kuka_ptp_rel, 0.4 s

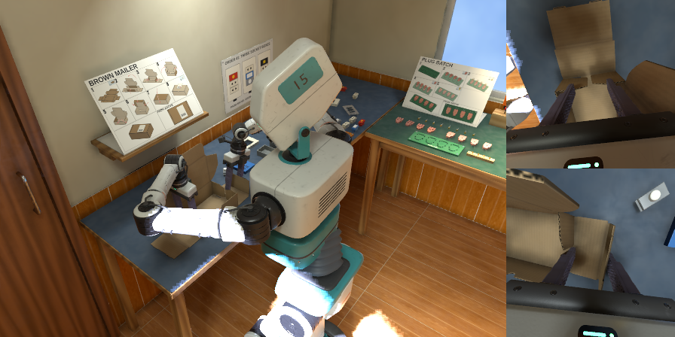R joints 95 43 -112 95 -81 60 -133, 494 -180 46, 5 22 -97, 0 -98 -22, 63. L joints 84 29 -90 89 -93 83 -29, 496 99 82, 2 -9 -100, 100 0 2, 67. Torso joints 336. Base. Camera -482 881 1167, 51 -63 -58, -79 -61 -4

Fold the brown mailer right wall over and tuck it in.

R: PTP_REL {A1 0.57, A2 1.91, A3 4.49, A4 0.76, A5 5.82, A6 0.34, A7 -2.58}
R: GRIP(62.1)
L: PTP_REL {A1 -0.04, A2 -0.05, A3 0.00, A4 -0.17, A5 0.02, A6 -0.02, A7 -0.13}
L: GRIP(69.3)
